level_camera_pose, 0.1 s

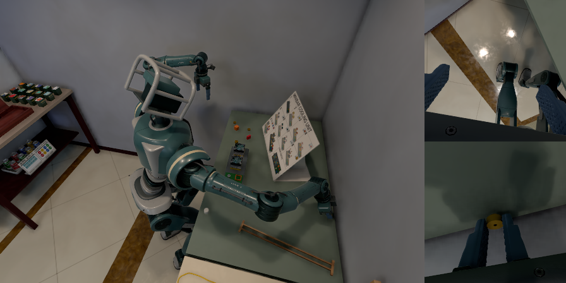R 519 982 527, 46 88 -16, 33 1 94, 19. L -72 731 1177, 0 100 0, 51 0 -86, 110. Base. Camera 1011, -2 69 72, 100 2 0
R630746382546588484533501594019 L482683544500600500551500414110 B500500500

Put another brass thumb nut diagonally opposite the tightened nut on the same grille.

R628736383545588484532500595000
